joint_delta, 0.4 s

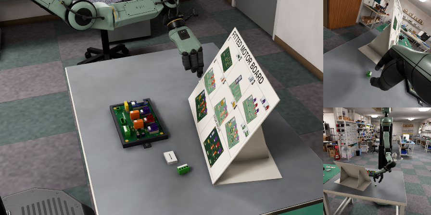R joints -10 37 51 -45 -91 104, 729 -49 62, 12 -14 -98, -4 -99 14, 14, tips 20 33 148, 20 80 150, 8 52 90, -13 49 80. Torso joints 702. Base. Camera 160 -1238 819, 28 77 -57, 93 -36 -4

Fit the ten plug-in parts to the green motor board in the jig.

R516532403498556535495t500501501i500498500m500500500r500499500 B500500500
